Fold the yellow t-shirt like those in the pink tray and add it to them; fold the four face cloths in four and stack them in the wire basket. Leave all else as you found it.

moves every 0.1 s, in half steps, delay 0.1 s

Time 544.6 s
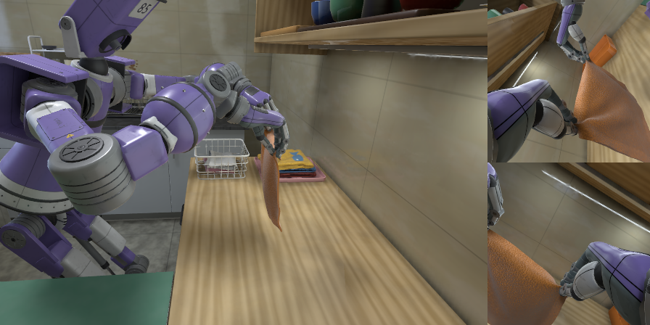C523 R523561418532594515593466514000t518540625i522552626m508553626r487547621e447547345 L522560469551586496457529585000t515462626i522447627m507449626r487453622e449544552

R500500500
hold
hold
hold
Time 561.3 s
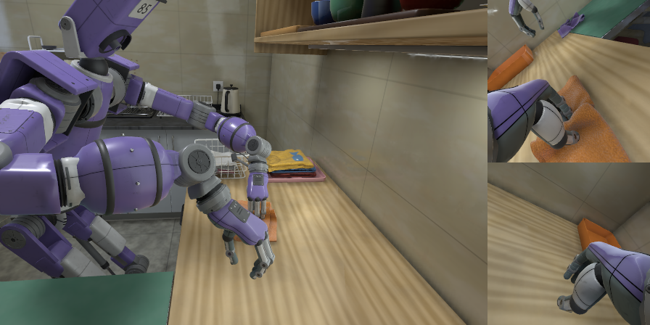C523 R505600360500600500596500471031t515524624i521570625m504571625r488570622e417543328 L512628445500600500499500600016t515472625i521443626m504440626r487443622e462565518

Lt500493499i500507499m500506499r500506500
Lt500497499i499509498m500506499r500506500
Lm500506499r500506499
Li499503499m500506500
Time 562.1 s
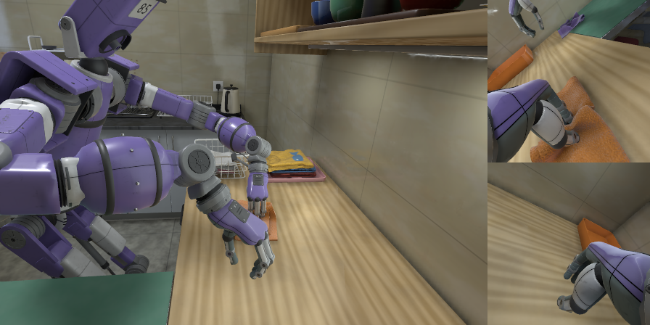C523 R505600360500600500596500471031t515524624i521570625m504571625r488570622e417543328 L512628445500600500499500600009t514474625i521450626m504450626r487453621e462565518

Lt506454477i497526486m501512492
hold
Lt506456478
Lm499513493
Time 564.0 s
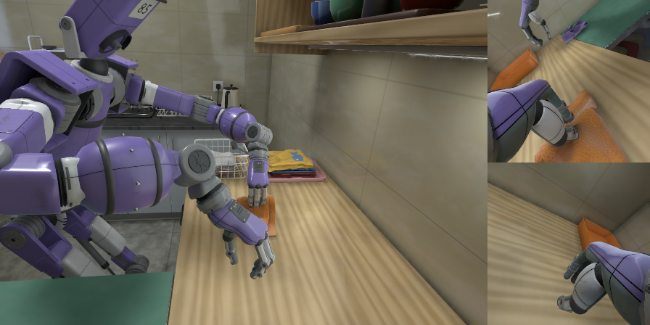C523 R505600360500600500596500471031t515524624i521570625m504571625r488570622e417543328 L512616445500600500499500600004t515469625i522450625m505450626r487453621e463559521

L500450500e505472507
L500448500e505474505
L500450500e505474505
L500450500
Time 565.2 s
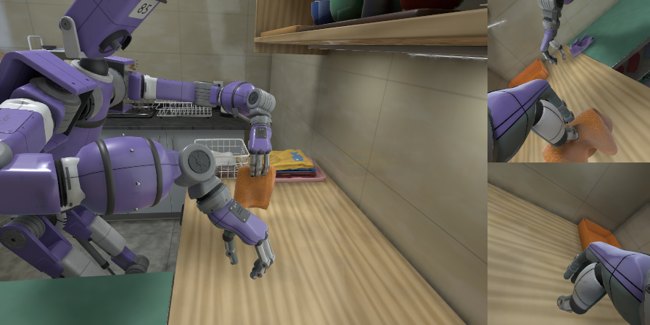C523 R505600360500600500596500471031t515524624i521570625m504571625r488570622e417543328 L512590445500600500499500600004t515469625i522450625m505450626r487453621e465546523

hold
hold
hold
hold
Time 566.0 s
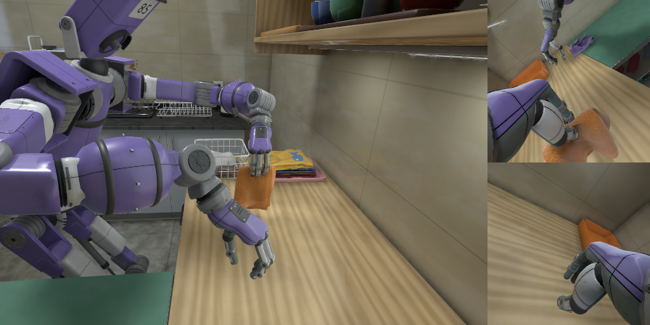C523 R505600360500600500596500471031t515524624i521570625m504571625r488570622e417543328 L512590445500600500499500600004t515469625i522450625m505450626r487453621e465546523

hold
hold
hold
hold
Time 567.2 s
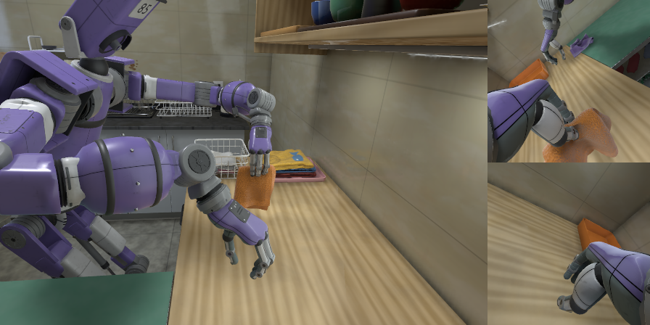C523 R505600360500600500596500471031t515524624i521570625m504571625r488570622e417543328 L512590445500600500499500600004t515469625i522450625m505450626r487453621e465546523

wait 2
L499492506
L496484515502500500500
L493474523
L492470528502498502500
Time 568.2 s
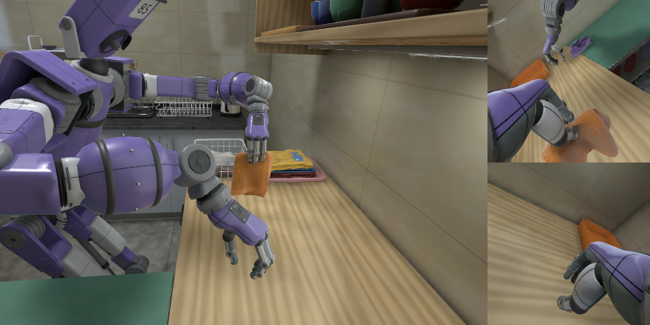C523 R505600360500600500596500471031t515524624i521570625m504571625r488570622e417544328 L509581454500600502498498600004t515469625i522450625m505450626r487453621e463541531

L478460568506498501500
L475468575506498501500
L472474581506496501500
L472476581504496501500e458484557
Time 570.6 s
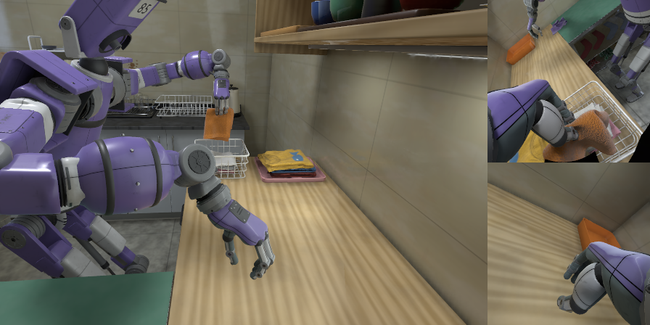C523 R505600360500600500596500471031t515524624i521570625m504571625r488570622e417543328 L475570554497598520486480597004t514470625i522451625m505450626r487453621e407534576

L498534514504500501500
L499526508504500499500
L501514504
L500504502
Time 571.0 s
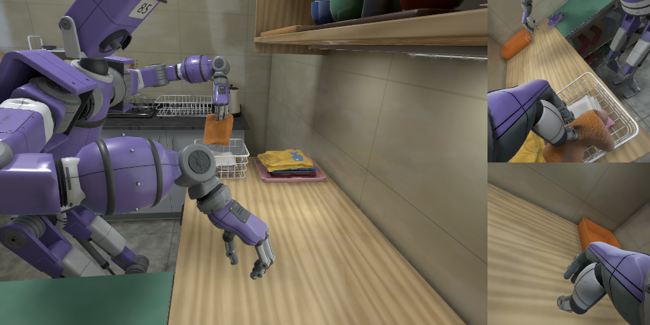C523 R505600360500600500596500471031t515524624i521570625m504571625r488570622e417543328 L475577558497597522486477596004t514470625i522451625m505450626r487453621e405536576

L500500500
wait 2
E512500
E539500
E571500
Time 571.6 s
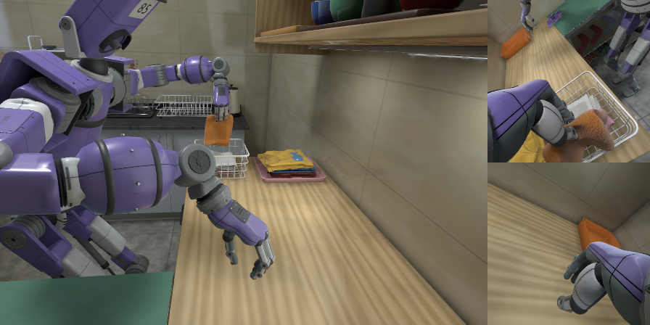C523 R505600360500600500596500471031t515524624i521570625m504571625r488570622e417543328 L475577558497597523486477596004t514470625i522451625m505450626r487453621e405536576

E596500
E602500
E588500
E557500
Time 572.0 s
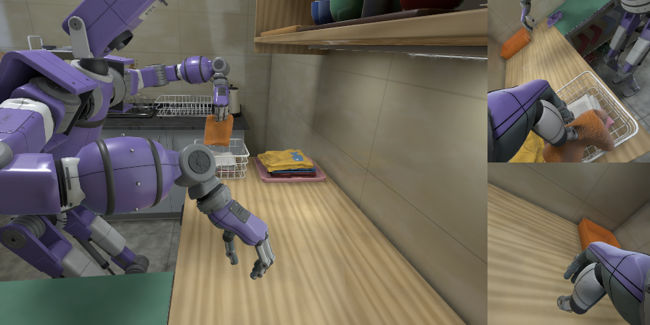C523 R505600360500600500596500471031t515524624i521570625m504571625r488570622e417543328 L475577558497597523486477596004t514470625i522451625m505450626r487453621e405536576

hold
hold
hold
hold
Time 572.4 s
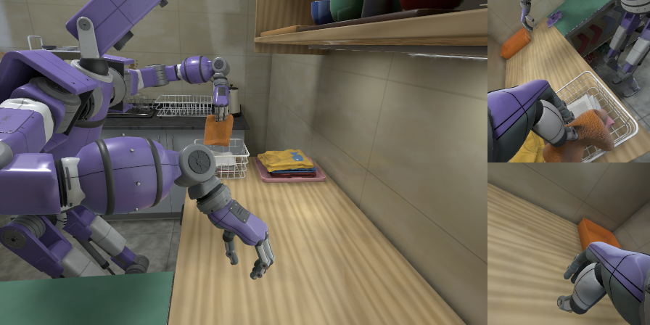C523 R505600360500600500596500471031t515524624i521570625m504571625r488570622e417543328 L475577558497597523486477596004t514470625i522451625m505450626r487453621e405536576

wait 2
L502500496
L501498492496500500500
L502496486494500500500
L503498484492500499500
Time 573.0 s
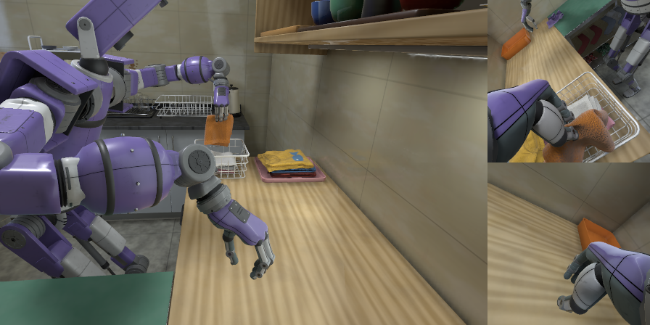C523 R505600360500600500596500471031t515524624i521570625m504571625r488570622e417543328 L475577557497598521486478597004t514470625i522451625m505450626r487453621e405536576

L501504481490500498500
L503512484487500499500
L501520487489500500500
L501526492492500499500
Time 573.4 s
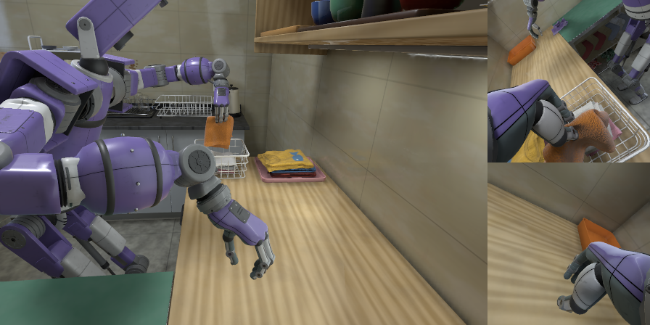C523 R505600360500600500596500471031t515524624i521570625m504571625r488570622e417543328 L476578553498599513486487598004t514469625i522451625m505450626r487453621e405536576

L501528498
L498528504
L499520508506500500500
L499512513513500501500
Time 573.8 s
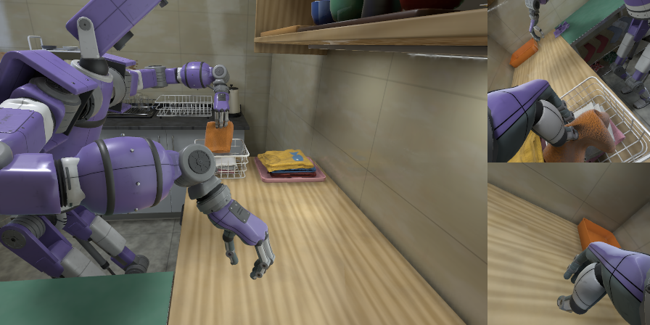C523 R505600360500600500596500471031t515524624i521570625m504571625r488570622e417543328 L476584553498599511486489598004t514469625i522451625m505450626r487453621e404537576

L497506516516500503500
L497504518518500503500
L497506516521500502500
L499508513521500502500
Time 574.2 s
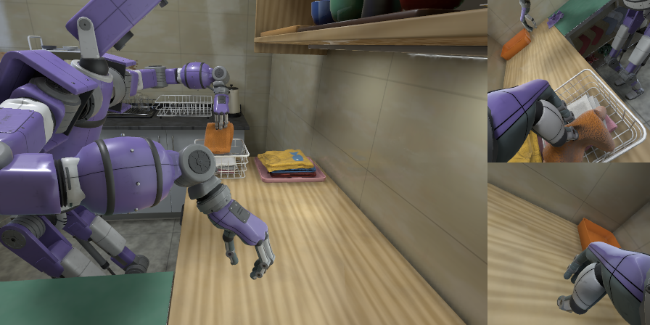C523 R505600360500600500596500471031t515524624i521570625m504571625r488570622e417543328 L475586557497597523486477596004t514469625i522451625m505450626r487453621e405537576

L499510508518500503500
L500510504514500502500
L499510502510500502500
L499508502508500501500
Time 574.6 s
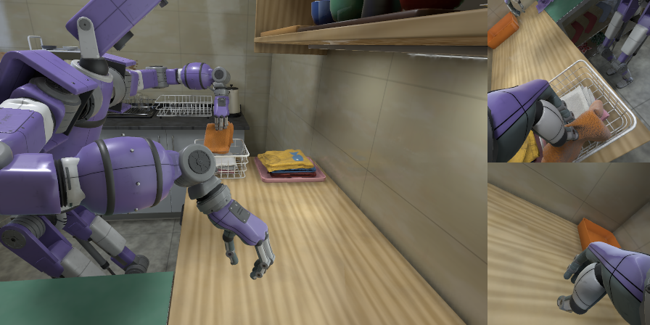C523 R505600360500600500596500471031t515524624i521570625m504571625r488570622e417543328 L475588558495594533487466593004t514469625i522451625m505451625r487453621e406537576

hold
hold
hold
hold
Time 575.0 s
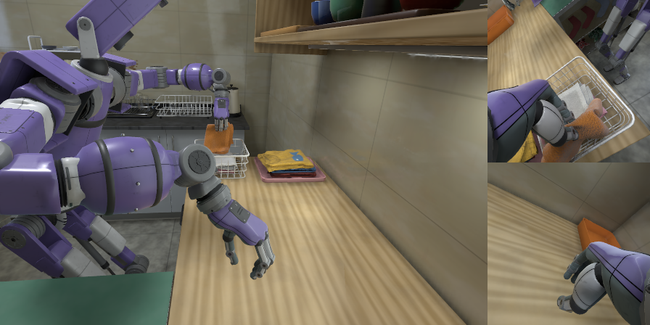C523 R505600360500600500596500471031t515524624i521570625m504571625r488570622e417543328 L475589559495593537487463592004t514469625i522451625m505451625r487453621e406538576

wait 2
L499494502
L501490503
L502484505
L501482507
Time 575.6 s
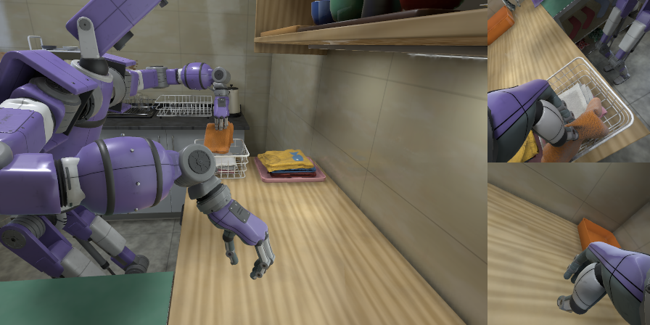C523 R505600360500600500596500471031t515524624i521570625m504571625r488570622e417543328 L475587559495593537487463592004t514469625i522451625m505451625r487453621e406537576

L501480509502500501500
L501480509504500502500e502492501
L501484507e504490500
L501488507504500500500
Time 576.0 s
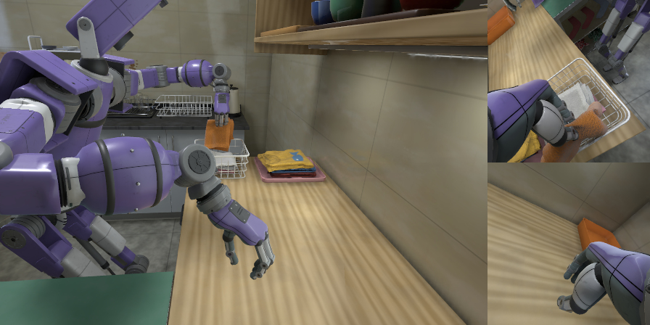C523 R505600360500600500596500471031t515524624i521570625m504571625r488570622e417543328 L475583561494592538487462592004t514469625i522451625m505451625r487453621e407536576

L500494504
hold
hold
hold
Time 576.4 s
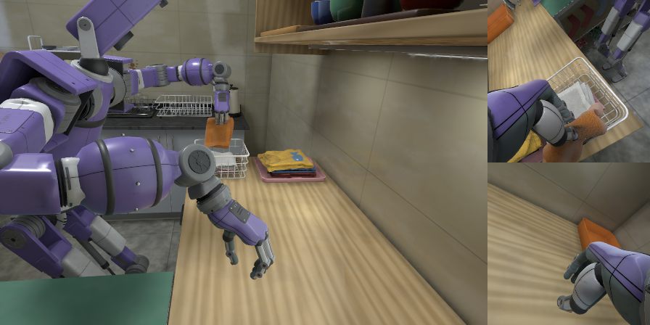C523 R505600360500600500596500471031t515524624i521570625m504571625r488570622e417543328 L475582562495592539487461591004t514470625i522451625m505451625r487453621e407536576

hold
hold
hold
hold
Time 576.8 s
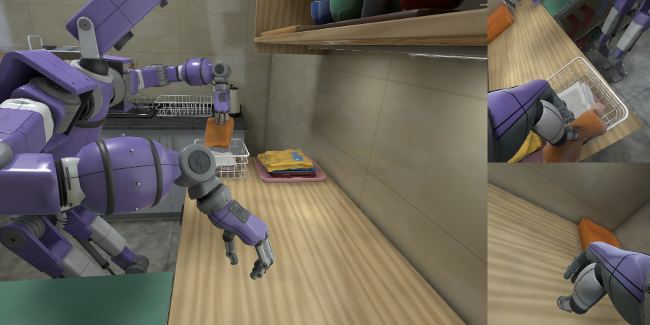C523 R505600360500600500596500471031t515524624i521570625m504571625r488570622e417543328 L475582562495592539487461591004t514470625i522451625m505451625r487453621e407536576

hold
hold
hold
hold
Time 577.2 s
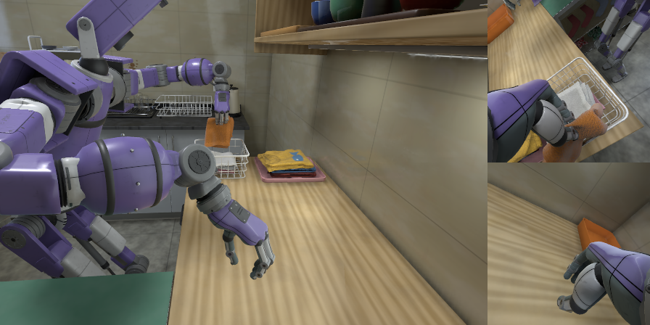C523 R505600360500600500596500471031t515524624i521570625m504571625r488570622e417543328 L475582562495592539487461591004t514470625i522451625m505451625r487453621e407536576

hold
hold
hold
hold
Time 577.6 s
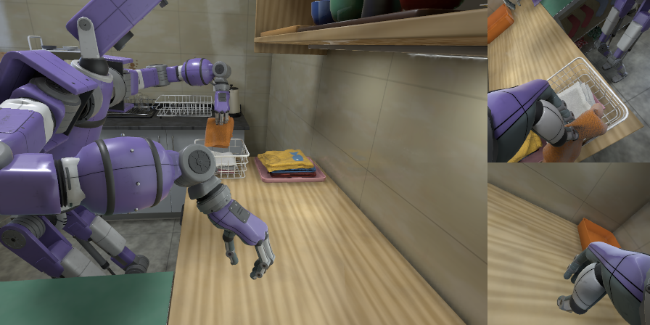C523 R505600360500600500596500471031t515524624i521570625m504571625r488570622e417543328 L475582562495592539487461591004t514470625i522451625m505451625r487453621e407536576

hold
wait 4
L500492500498500499500
L500486500
L502484501497500501500
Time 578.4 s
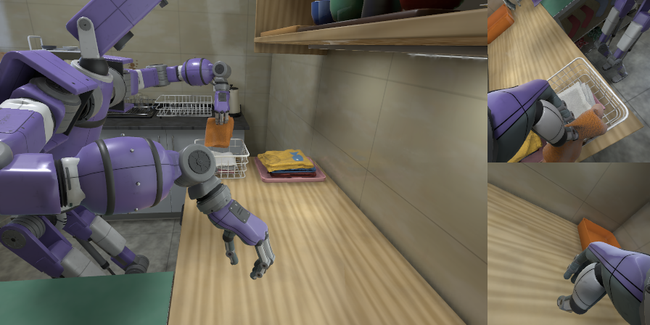C523 R505600360500600500596500471031t515524624i521570625m504571625r488570622e417543328 L475581562495592538487461591004t514470625i522451625m505451625r487453621e407536576

L502486501497500501500
hold
hold
hold
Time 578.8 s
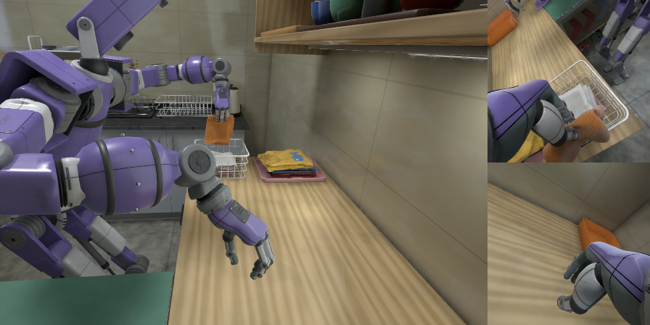C523 R505600360500600500596500471031t515524624i521570625m504571625r488570622e417543328 L475579562495593537487463592004t514469625i522451625m505451625r487453621e407535576

hold
hold
L500498500
hold
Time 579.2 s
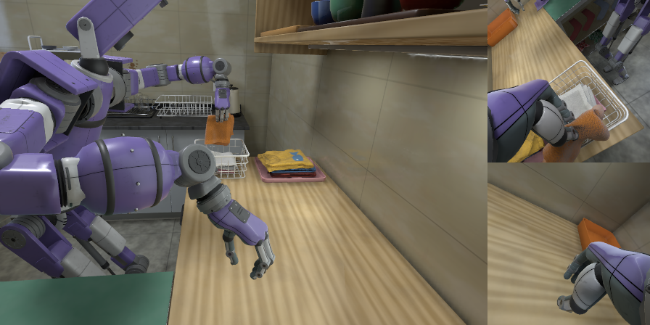C523 R505600360500600500596500471031t515524624i521570625m504571625r488570622e417543328 L475579562495593537487463592004t514469625i522451625m505451625r487453621e407535576

hold
hold
hold
hold
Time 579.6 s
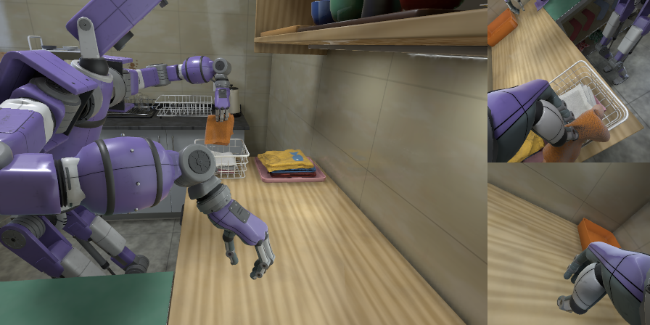C523 R505600360500600500596500471031t515524624i521570625m504571625r488570622e417543328 L475578562495593537487463592004t514469625i522451625m505451625r487453621e407535576

hold
hold
hold
hold
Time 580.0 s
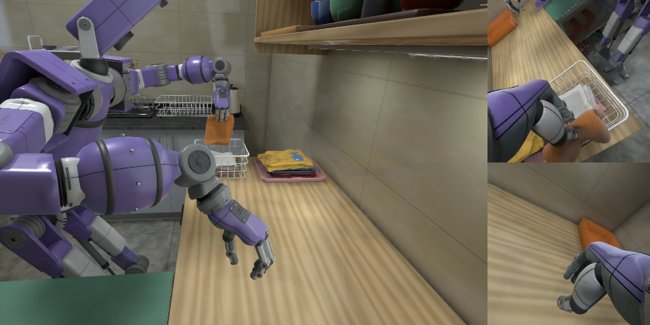C523 R505600360500600500596500471031t515524624i521570625m504571625r488570622e417543328 L475578562495593537487463592004t514469625i522451625m505451625r487453621e407535576

hold
hold
hold
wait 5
L500504504
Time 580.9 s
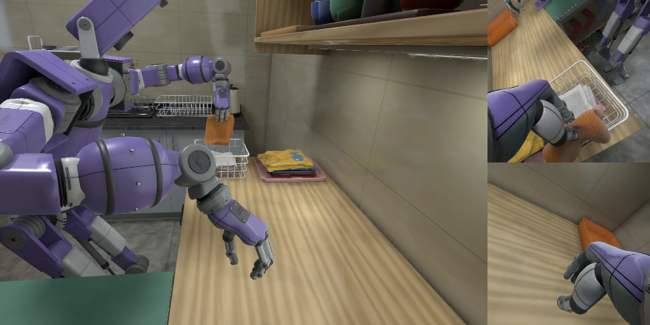C523 R505600360500600500596500471031t515524624i521570625m504571625r488570622e417543328 L475578562495593537487463592004t514469625i522451625m505451625r487453621e407535576

L500508506502500501500
L499512508504500500500
L500514511506500500500
L501520509506500500500
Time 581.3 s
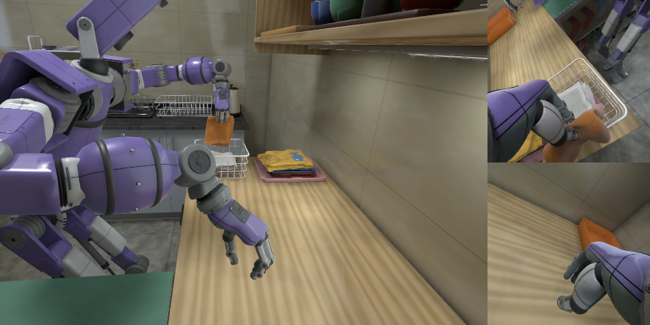C523 R505600360500600500596500471031t515524624i521570625m504571625r488570622e417543328 L475581564494592539487461591004t514470625i522451625m505451625r487453621e407535576

L500526504506500500500
L499530502506500500500
L500530500506500500500
L500530496
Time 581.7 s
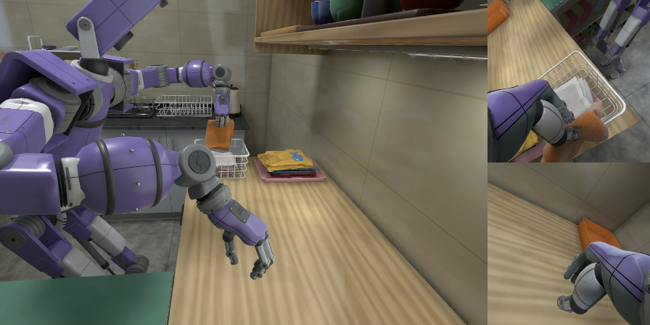C523 R505600360500600500596500471031t515524624i521570625m504571625r488570622e417543328 L475586565494590542487457589004t514470625i522451625m505451625r487453621e407536576

L503528488
L502520479
L503514473
L504510471
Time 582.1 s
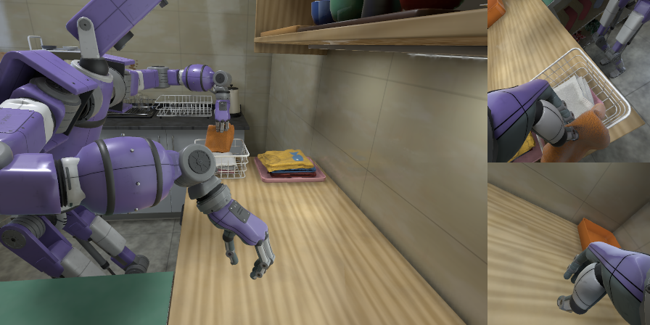C523 R505600360500600500596500471031t515524624i521570625m504571625r488570622e417543328 L476591561494590543487456589004t514470625i521451625m505451625r487453621e407537576

L505508472
L504506471
L504508471498500499500
L504510471
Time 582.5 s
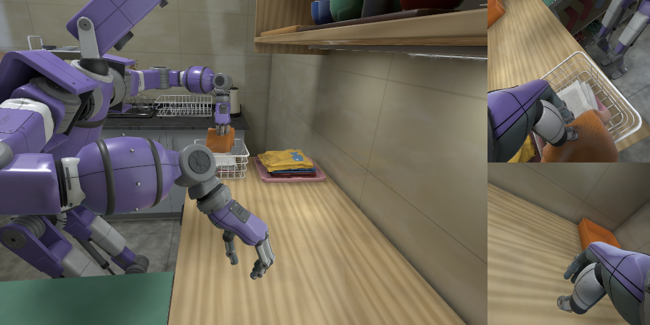C523 R505600360500600500596500471031t515524624i521570625m504571625r488570622e417543328 L477593555494590543487456589004t514470625i521451625m505451625r487453621e409538575

L505512474497500501500
L502510479497500501500
L503508482
L502506486498500499500
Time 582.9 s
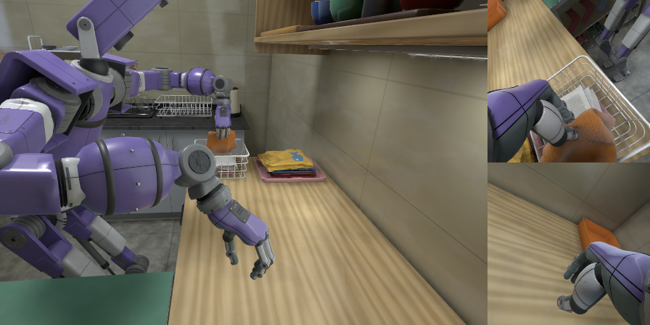C523 R505600360500600500596500471031t515524624i521570625m504571625r488570622e417543328 L477595550494591541487458590004t514470625i522451625m505451625r487453621e411539575

L502506490
L500504496498500499500
hold
hold
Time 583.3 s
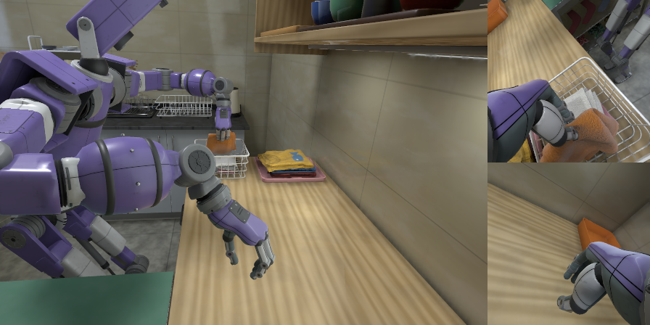C523 R505600360500600500596500471031t515524624i521570625m504571625r488570622e417543328 L478596548494591540487459590004t514470625i522451625m505451625r487453621e412539575

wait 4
L502502496
L502504490498500499500
L502506486
L503508484496500500500
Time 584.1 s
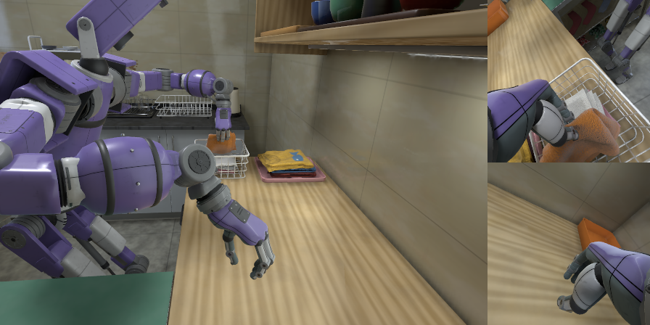C523 R505600360500600500596500471031t515524624i521570625m504571625r488570622e417543328 L478597547494592539487460591004t514470625i522451625m505451625r487453621e412540575

L504512480494500500500
L503516477494500500500
L503518477492500499500
L503518477490500498500
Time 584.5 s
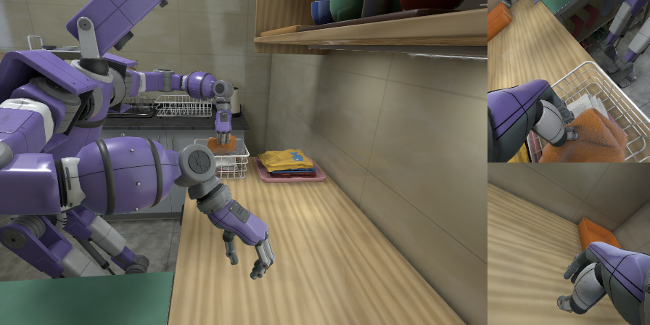C523 R505600360500600500596500471031t515524624i521570625m504571625r488570622e417543328 L479600542495594535487465593004t514469625i522451625m505451626r487453621e413541574

L502518479487500499500e500498500
L501520481486500498500
L503520484484500496500
L502524486484500497500
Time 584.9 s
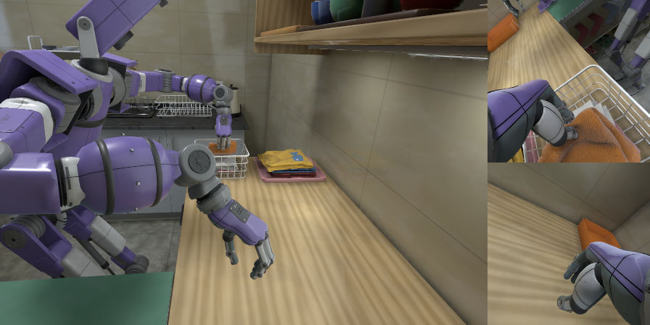C523 R505600360500600500596500471031t515524624i521570625m504571625r488570622e417543328 L479604538496596527486473595004t514469625i522451625m505450626r487453621e414541574

L504522486482500497500
L504524486482500497500
L502520490484500497500m500515492
L499518493486500498500
